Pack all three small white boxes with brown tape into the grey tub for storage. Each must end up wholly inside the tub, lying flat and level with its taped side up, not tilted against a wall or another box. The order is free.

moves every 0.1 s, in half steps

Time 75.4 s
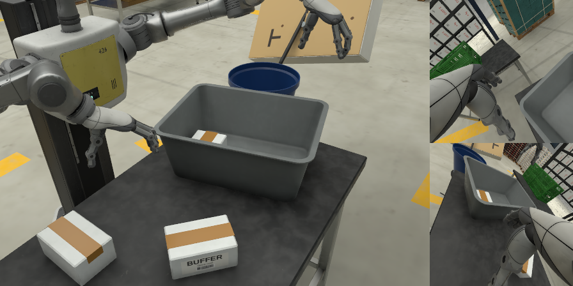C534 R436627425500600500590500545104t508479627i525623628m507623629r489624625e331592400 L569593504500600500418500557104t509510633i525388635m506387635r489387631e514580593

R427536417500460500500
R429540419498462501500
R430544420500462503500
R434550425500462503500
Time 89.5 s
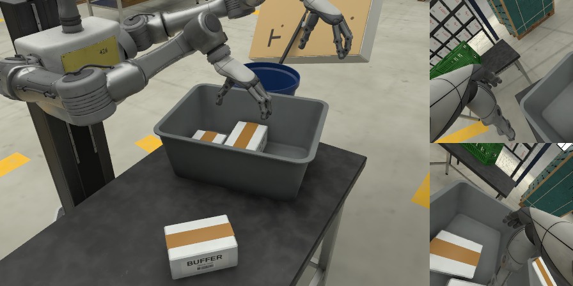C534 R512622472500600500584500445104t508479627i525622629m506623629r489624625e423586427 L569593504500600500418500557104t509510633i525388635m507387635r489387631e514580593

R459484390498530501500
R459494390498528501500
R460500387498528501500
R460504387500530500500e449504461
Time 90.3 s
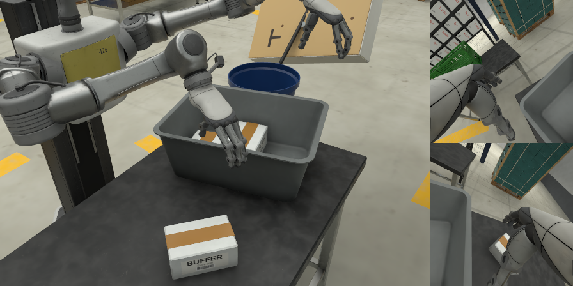C534 R496623425500600500554500416104t508479627i525622629m506623629r489624625e401588409 L569593504500600500418500557104t509510633i525388635m506387635r489387631e514580593

R461538396500530500500
R462544400497528500500e467522480
R466554408497528500500
R469562418500526500500
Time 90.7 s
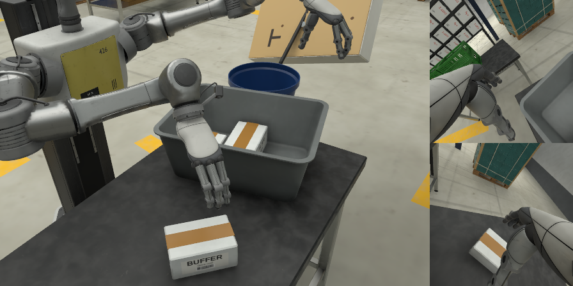C534 R489633404500600500535500406104t508479627i525623629m506623629r489624625e393593404 L569593504500600500418500557104t509510633i525388635m507387635r489387631e514580593

R475566436500522500500
R483564455499514498500
R489552473497508500500
R492540486
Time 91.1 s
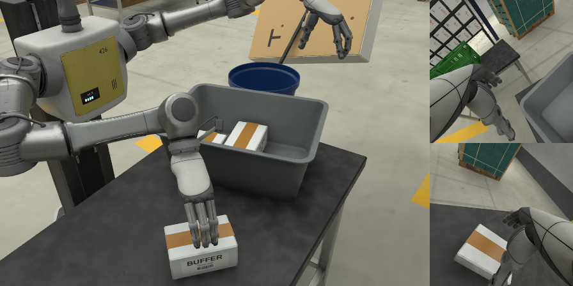C534 R485646393500600500524500403104t508479627i525623629m506623629r489624625e390600402 L569593504500600500418500557104t509510633i525388635m507387635r489387631e514580593

R496522495
R497508500
hold
R498498501
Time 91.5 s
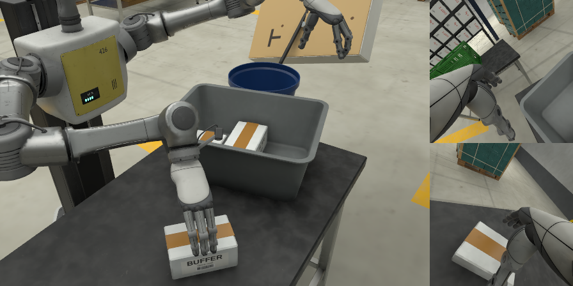C534 R485649393500600500524500403104t508479627i525623629m506623629r489624625e389602402 L569593504500600500418500557104t509510633i525388635m506387635r489387631e514580593

hold
hold
hold
R500498503
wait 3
R498506501
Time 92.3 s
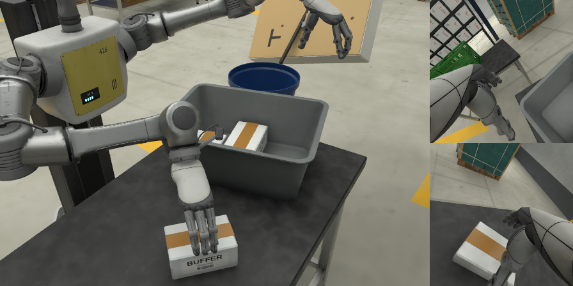C534 R485649393500600500524499403104t508479627i525623629m506623629r489624625e390602402 L569593504500600500418500557104t509510633i525388635m506387635r489387631e514580593

R497518500
R497530500e503512500
R497536500502500499500
R498534501
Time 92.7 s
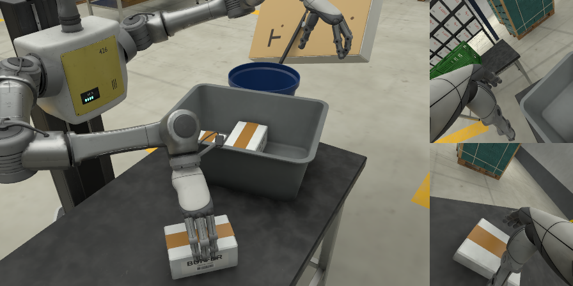C534 R485655393500600500524500403104t508479627i525623629m506623629r489624625e389604402 L569593504500600500418500557104t509510633i525388635m506387635r489387631e514580593

R498530501
R498522501
R498516501
R497508502
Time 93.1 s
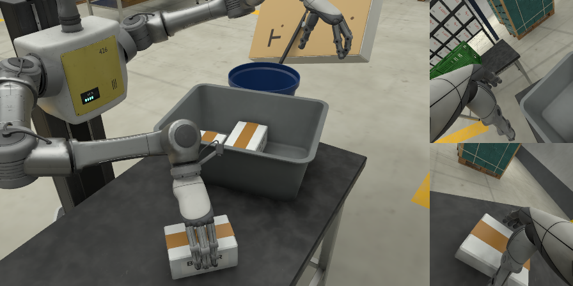C534 R485661393501600500524500403104t508479627i525623629m506623629r489624625e390607402 L569593504500600500418500557104t509510633i525388635m506387635r489387631e514580593

hold
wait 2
Rt500503501i500496502m500497502r500498502
Rt501507504i500493504m500493504r500494504
Rt501510506i500490506m500490506r500491506
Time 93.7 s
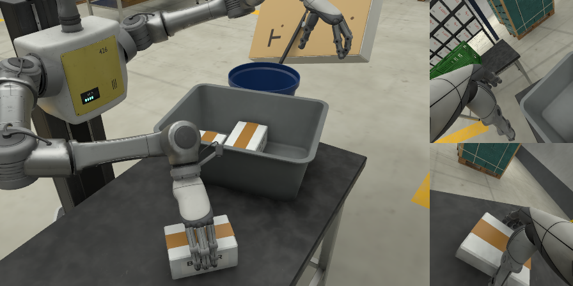C534 R485661393501600500524500403104t508482628i525619631m506621631r489622627e389607402 L569593504500600500418500557104t509510633i525388635m506387635r489387631e514580593

Rt501510506i500489505m500489505r500489505
Rt500503502i500488503m500489503r500489503
Rt500502501i500489501m500489501r500489501
Rt500501500i500503499m500489499r500489500
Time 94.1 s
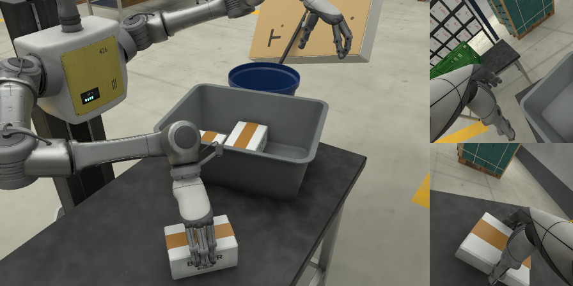C534 R485661393501600500524500403104t508487632i525607635m506607636r489608631e389607402 L569593504500600500418500557104t509510633i525388635m507387635r489387631e514580593

Rt500504501i499502500m500501500r500494500
R498498501t501512503i499496501m500502500r500499500
Rt501521505i499488502m500501500r500499500
Rt500522505i500487502m500496500r500496501
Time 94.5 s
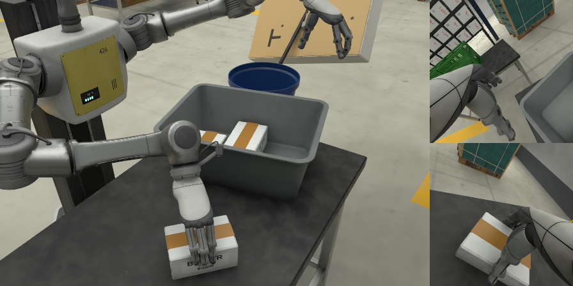C534 R485661393501600501524500403103t509488632i525608635m506607635r489606631e389607402 L569593504500600500418500557104t509510633i525388635m506387635r489387631e514580593

Rt500520505i500489502m500494500
Rt499517504r500494501
Rt499516503i499488502
Rt499515503
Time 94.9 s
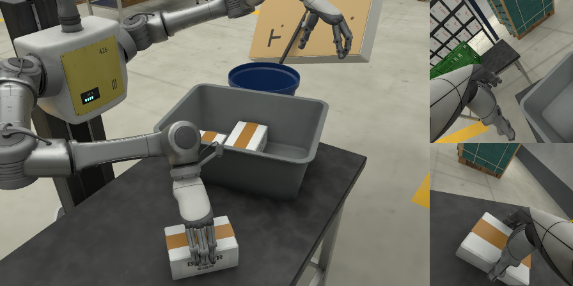C534 R485661393501600501524500403098t509492634i525606635m506606635r489606631e389607402 L569593504500600500418500557104t509510633i525388635m506387635r489387631e514580593

Rt498515503
Rt498515503i500490502
R497492500t498516503i500491502
R498480501t498517503
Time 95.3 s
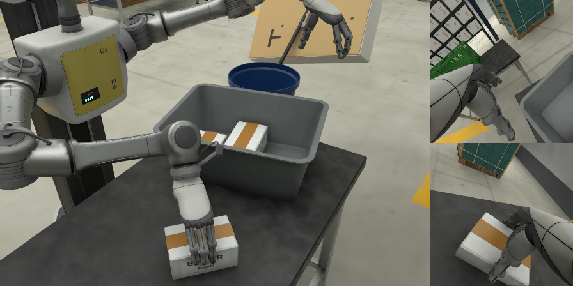C534 R485661393500600500524500403099t509490633i525606636m506605635r489605631e389607402 L569593504500600500418500557104t509510633i525388635m506387635r489387631e514580593

R498462501t498517503
R498442501t498516503
R498422501t498515503e508462504
R498408501t497515503e509452505
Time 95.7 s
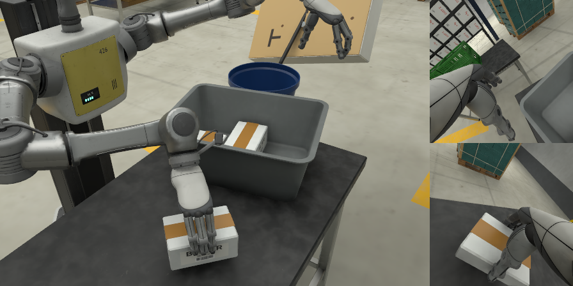C534 R485651393501600500524500403098t509491633i525606636m506605635r489605631e389602402 L569593504500600500418500557104t509510633i525388635m506387635r489387631e514580593

R498396501t497516503e511450507
R498390501t498517503e516448510
R507388512500496500500t497517503e518446514
R519398531501486502500t497516503e528450519
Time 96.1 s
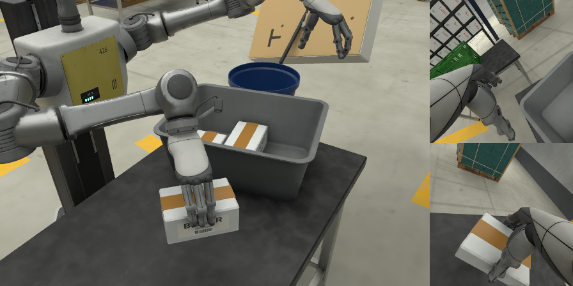C534 R486629393501600500525500403098t509491633i525606636m506605635r489605631e390591404 L569593504500600500418500557104t509510633i525388635m507387635r489387631e514580593

R535412554500476500500t497515502
R547432570498468501500t497515502
R556450581498464501500t497515502
R559464588500462500500t496514502r500495500
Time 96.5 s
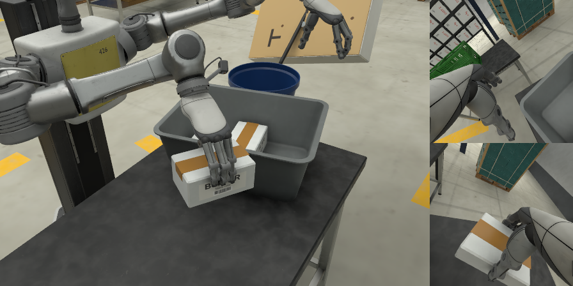C534 R495615406500600500544500410096t509493633i525605636m506605635r489605632e398584408 L569593504500600500418500557104t509510633i525388635m506387635r489387631e514580593

R560474590502462499500t496514502e549490530
R560480590502464499500t496514502e552492533
R560486590499464498500t496514502r500495501e554496536
R562490592499464498500t496514502e556500540
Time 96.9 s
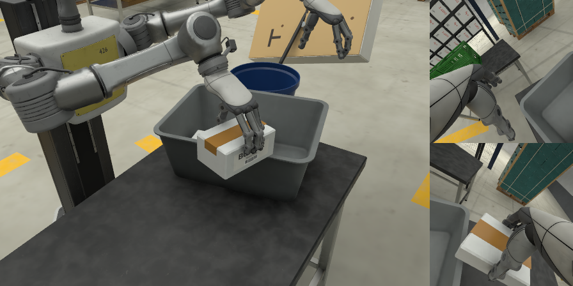C534 R508611425499600500567500426096t509492633i525605636m506605635r489604631e408582415 L569593504500600500418500557104t509510633i525388635m506387635r489387631e514580593

R562494589502464499500t495514502i499491501e555502541
R560496590502464499500t495514502e555504544
R560498590500464497500t495514502r501496500e554506546
R560498590500464497500t495514502e555508551
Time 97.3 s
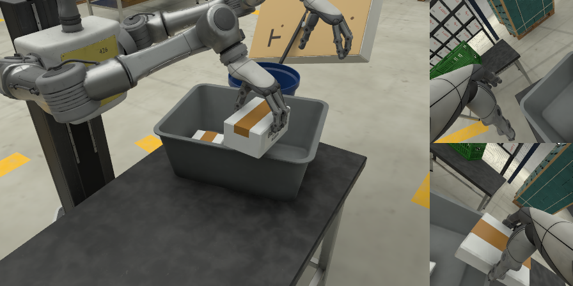C534 R522611444499600500584501446096t509492633i525605636m506605635r489604632e419582424 L569593504500600500418500557104t509510633i525388635m507387635r489387631e514580593

R556500581502468499500t495514502e554508552
R547500570502476499500t495513502e547506550
R536500556500486497500t494513502e539504543
R525500541500492497500t494513502r500495500e530504535
